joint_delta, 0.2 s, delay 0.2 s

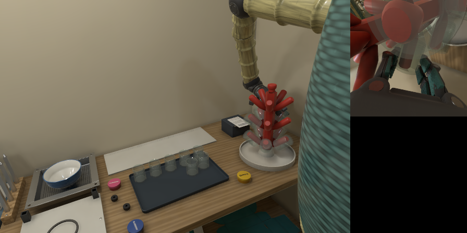R joints 105 13 -32 86 10 -88 103, 482 -551 202, -86 30 -41, 9 -71 -70, 50. Torso joints 819. Camera 72 430 673, 70 -58 -42, -67 -74 -9

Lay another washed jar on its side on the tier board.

R500500500500500500500512
